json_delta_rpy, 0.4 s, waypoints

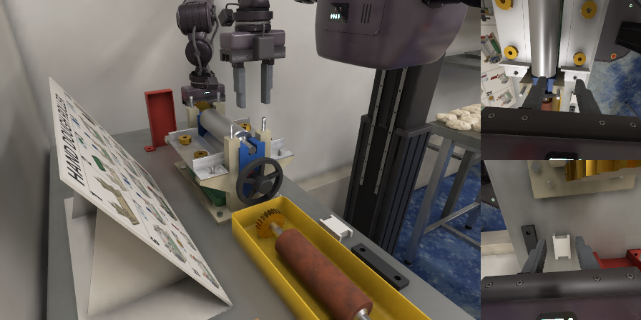R 396 -239 65, 0 1 -100, 100 -1 0, 44. L 402 36 220, 1 5 -100, -100 0 -1, 44. Base. Camera 696 526 391, -42 -78 -47, -88 48 -1

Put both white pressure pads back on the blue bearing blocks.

{"right": {"position": {"x": -0.4, "y": -0.6, "z": 0.2}, "rotation": {"roll": -0.1, "pitch": 0.0, "yaw": 0.0}}, "left": {"position": {"x": -41.0, "y": 87.2, "z": -5.5}, "rotation": {"roll": -1.4, "pitch": 0.4, "yaw": 0.0}}, "base": {"forward": 0.0, "left": -0.1, "turn_left": 0.0}}
